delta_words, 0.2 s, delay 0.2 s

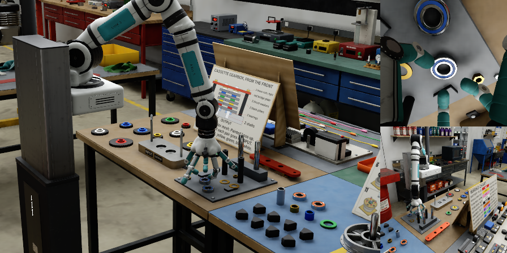R 66 788 1888, -1 100 0, -54 -1 84, 49, tips 0 -33 134, 113 -37 129, 19 26 134, -19 26 134, -113 -37 129. Base. Camera 817, 0 31 95, 100 -2 0

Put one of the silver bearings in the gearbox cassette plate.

R right 1 down 21 tipaway 0 open 1t500500501i500501500m501500500r499500500l500501500 B500500500
